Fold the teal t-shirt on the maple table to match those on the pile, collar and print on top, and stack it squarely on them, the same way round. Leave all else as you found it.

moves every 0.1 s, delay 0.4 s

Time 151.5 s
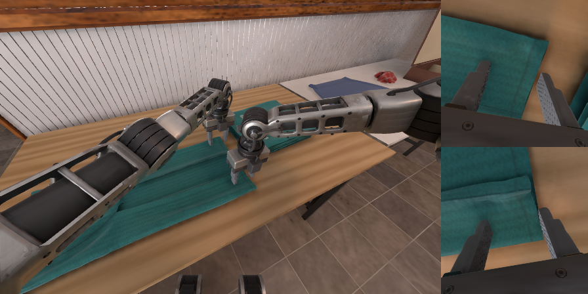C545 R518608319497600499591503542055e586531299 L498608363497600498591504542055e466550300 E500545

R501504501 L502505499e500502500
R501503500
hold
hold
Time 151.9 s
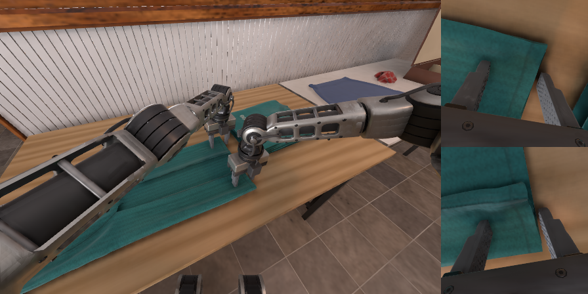C545 R519613320497600499591503542055e586533299 L499612363497600498591503542055e473543299 E500545

R501502500500500500489 L500502500500500500489
hold
hold
hold
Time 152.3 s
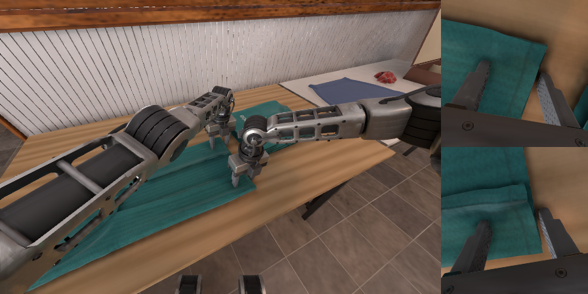C545 R519613320496600499591504542055e586534299 L499613364497600499591503542055e474543299 E500545

R501502501500500499490 L501502501500500499490
hold
R501503500500500499497 L500503500500500500497
hold
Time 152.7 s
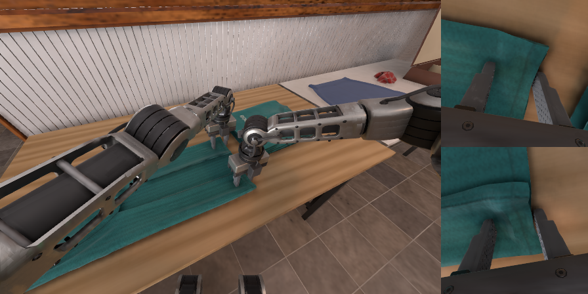C545 R519613320496600499591504542044e586534299 L499613364496600499591504542044e474543299 E500545

hold
R501503500500500499490 L500503500500500499490
Le499504500
hold
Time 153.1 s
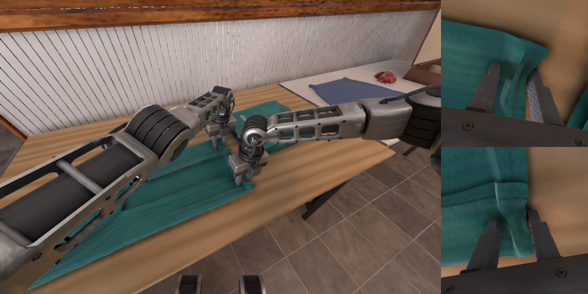C545 R519613320496600499591504542032e586534299 L499613364496600499591504542032e474543299 E500545

hold
hold
R502503500500500499490 L500503500499500500490
hold
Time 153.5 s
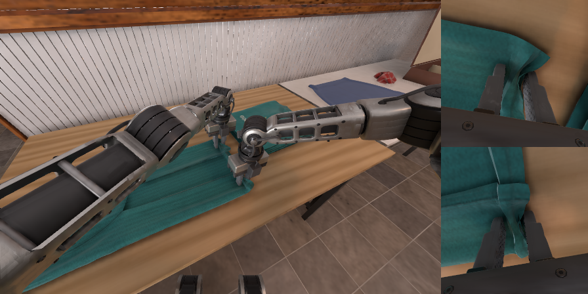C545 R519613320496600499591504542023e586534299 L499614364497600500591503542022e474544299 E500545

hold
L500503500
R501503500499500500493 L500503500500499500493
R501503500499500500493 L500503500500499500493
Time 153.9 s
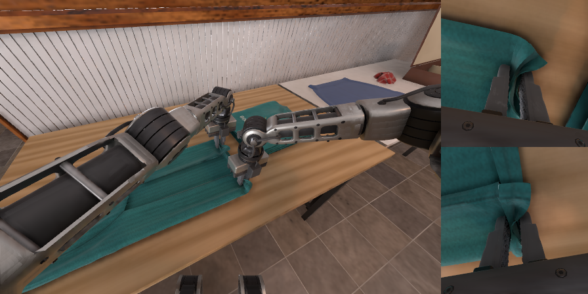C545 R519613320497600499591504542014e586534299 L499613364497600499591503541013e473544299 E500545

hold
hold
hold
hold
hold
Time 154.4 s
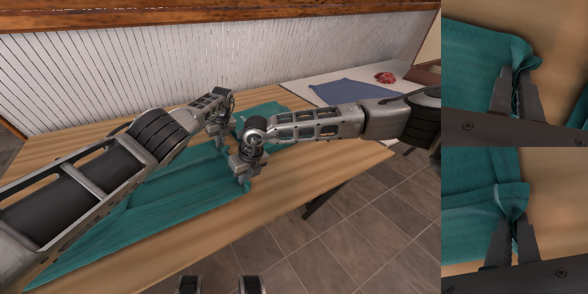C545 R519613320496600498591504542008e586534299 L499613364497600500591503542008e473545299 E500545

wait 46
R501500500 L500500500
R500497500500500499500 L500497501499500499500
R499493499 L499493501e485513502
R498489499501500499500 L497489500500500499500e477523504
R498486499 L497487498e478517502
R497483499501500498500 L497483499501500499500e481509503
R497481499 L497481498501500499500e481504504
R497480498 L497480498500500498500e484499504
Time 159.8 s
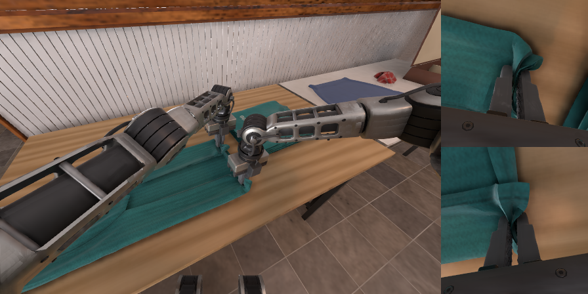C545 R519612320497600498591503542008e585533299 L499611364497600499591503542007e471546300 E500545

R497480498500500499500 L497480499e487495503
R497479499 L497480499
R497480499 L497480499
R498480499 L498479499
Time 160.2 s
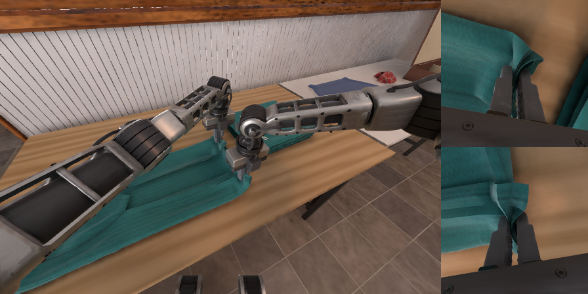C545 R518605319499600500591501542008e585529300 L498604363499600500591501542007e462552301 E500545

R498480499 L498479499
R498480499 L498479499
R497479499 L498480499
R497479498 L497480498
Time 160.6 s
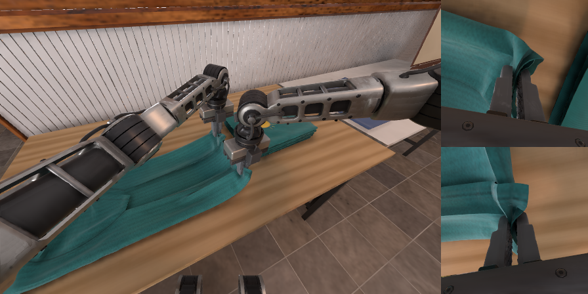C545 R517596319500600500591500542008e584524299 L496596363500600500591500542007e458549303 E500545

R497480498 L497480498
R497480498 L497480499
R497480499 L497480499
R497480499 L497480498501500500500e493489503
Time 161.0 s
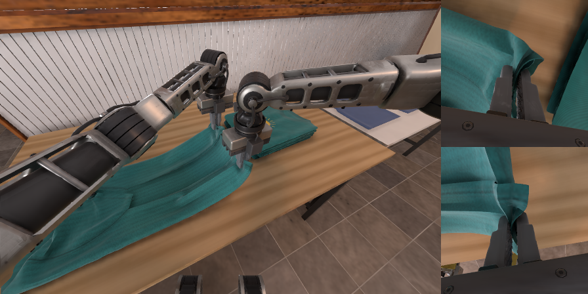C545 R516587318500600500591500542008e584520299 L495587362500600500591500542007e456546304 E500545

R496480498501500500500 L496479498e491487503
R496478498 L495478498501500501500e491484503
R496477498501500501500 L495477498502500501500e490485502
R495477498501500501500 L495477498e491486501
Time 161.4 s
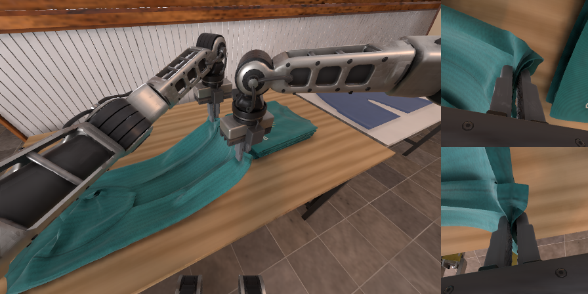C545 R514578317500600500591500542008e584516298 L494578362500600500591500542007e455542305 E500545

R494479497502500501500 L495479497501500500500e490485501
R493480497 L494481497501500501500e489485501
R493482497501500500500e497493499 L493482497e489486500
R492486496501501501500e495490498 L492486496501500501500e489490500
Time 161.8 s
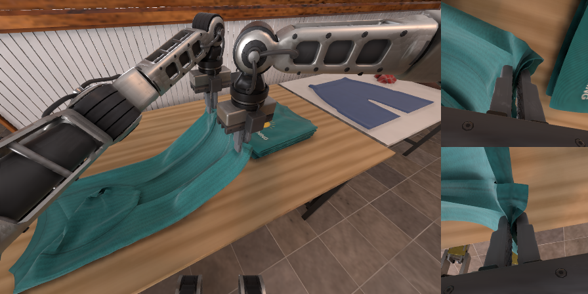C545 R513568317499600501591500542008e583511298 L492568361499600502591500542007e450536306 E500545

R491490496 L490489496e487492500
R488492494500500502500 L488491495500500502500e488491500
R485493493499500503500 L486493494499500503500e487490499
R484494492498500503500 L483494492498500504500e485492498
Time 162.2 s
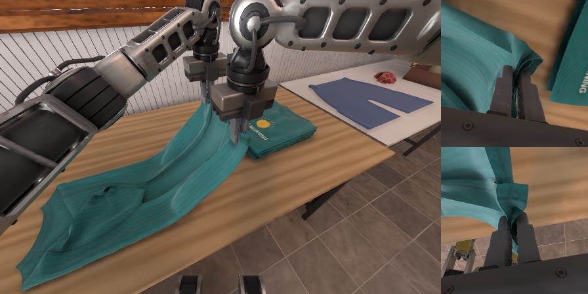C545 R510560315498600504591500542008e581507297 L489560359498600504591500542007e446530306 E500545

R482494492498499503500 L482494491498500503500e483491498
R482496492499500503500 L482496492499500502500e480490497
R484498492499500503500 L483498493499500502500e482491497
R487499494 L487499494499500502500e487494497
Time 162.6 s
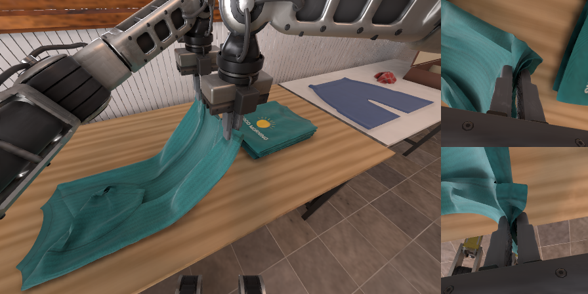C545 R505556313495600504591503541008e578504297 L484556357495600504591503542007e441526306 E500545

R491500496499500501500 L492499496e493496499
R496500498 L496500498499500501500e497498499
R499500499500500501500
R500500500
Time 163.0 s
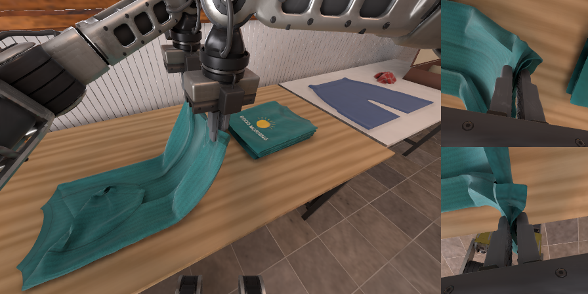C545 R498554310492600502591507542008e574504298 L478554354492600502591507542007e433522305 E500545

hold
hold
hold
hold
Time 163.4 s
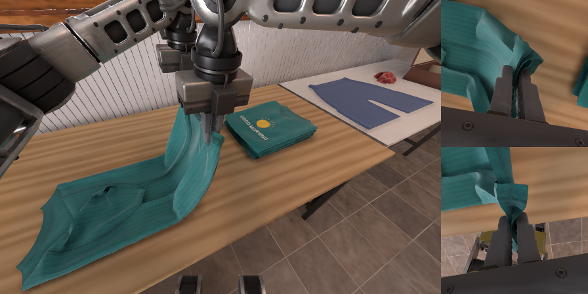C545 R495554308490599501590509542008e572504298 L474554352490599501590509542007e431521304 E500545

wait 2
R503498501501500500500 L502498501501500500500
R505496502 L505496502502500499500e502494500
R508494504502500499500 L509494504502500499500e505490499
R511493505503500499500 L511494505502500499500e509490500
R513493506503501499500 L513493506503500499500e508488498
R515492507503501498500 L514492506504500499500e510487499
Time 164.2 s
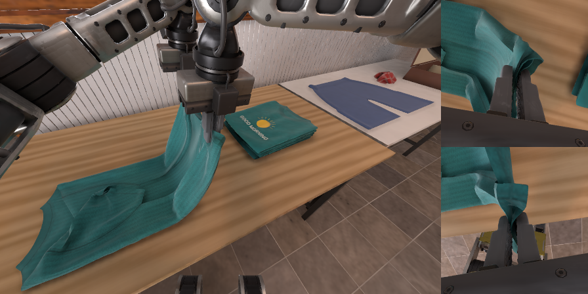C545 R496553309490599502590509542008e572503298 L475553353490599502590508542007e431521304 E500545

R515492507504500498500 L515491507504500499500e512491499
R515493507504500499500 L515493507504501499500e513493500
R516493507504500499500 L515493507504501498500
R516493507504500498500 L516494507504500498500
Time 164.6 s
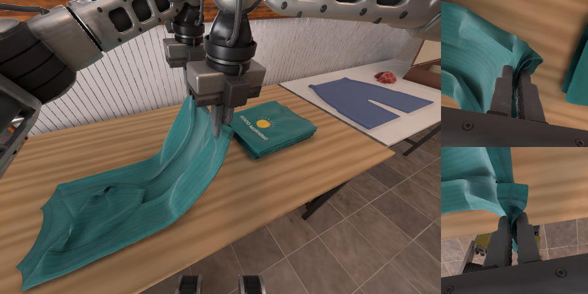C545 R500550311491599506591506542008e576502297 L480550355492599506590505542007e434516304 E500545

R515494507504500497500 L516494508504500498500
R516495508504501497500 L516495508505500498500
R516495508504501497500 L516495508505501497500
R516496507504500497500 L515495507505501497500
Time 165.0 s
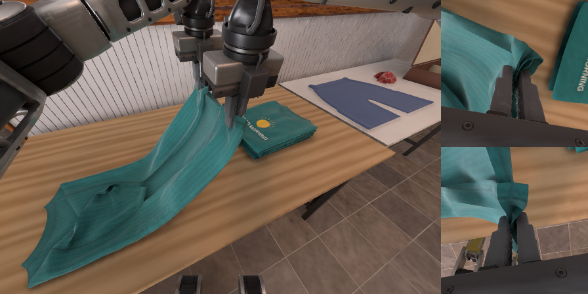C545 R507547314493599512591501542008e581501294 L487547358494599512591501542007e439513304 E500545

R515497506504500498500 L515496506504500497500
R513497506504501498500 L513497506504500498500
R510497505503500498500 L510498505503500498500
R507498504502500498500 L507499504502500499500
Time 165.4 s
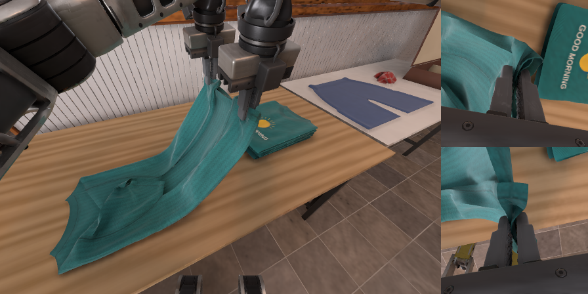C545 R514545317498598517591495541008e585500292 L494545361498598518591495541007e445512304 E500545

R504499502
R502500500501500500500 L502500501
hold
hold
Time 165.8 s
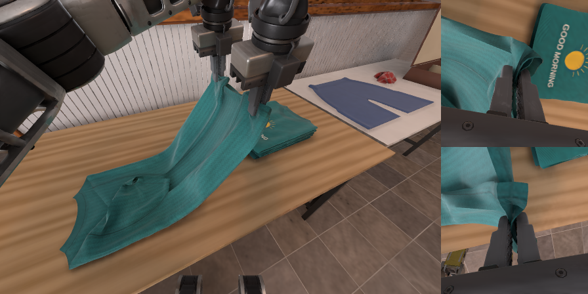C545 R519544320500597522591490541008e588499290 L499544364501597523591490541007e448511303 E500545

hold
hold
hold
hold
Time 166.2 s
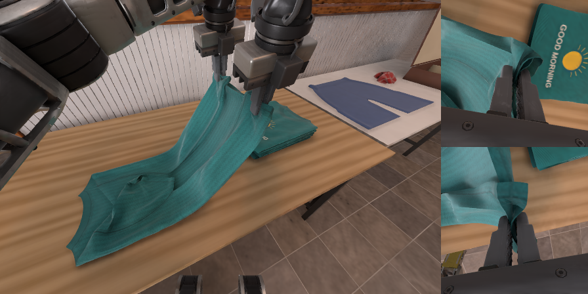C545 R520544320501597523591489541008e589499290 L500544364500597523591490541007e450511303 E500545

hold
R496500498499500500500 L496500498
R491500496499500501500 L491500496499500500500
R486501494498500501500 L486501494498500501500
R484501493497500501500 L483501492497500502500
R481502491497500502500e485496505 L481502491497500502500
R478502490497500502500e485496505 L479503490497500502500
R477503489497500502500e484498506 L478503489497500502500
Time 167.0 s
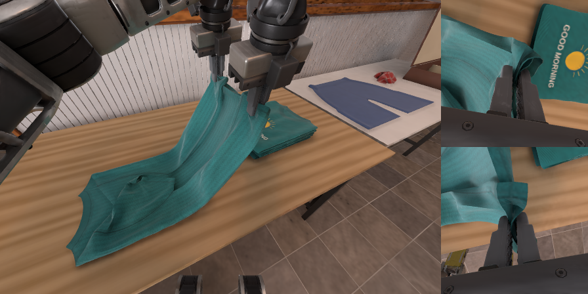C545 R517544319500597522591491541008e588499290 L497544363500597522591490541007e447511303 E500545

R477503489497500503500e484499506 L477503490496500502500
R478503490496500503500e485500505 L478503490496499502500
R478504490496499502500 L478503490496499502500
R478504490497499503500 L478504490497500502500e480496495
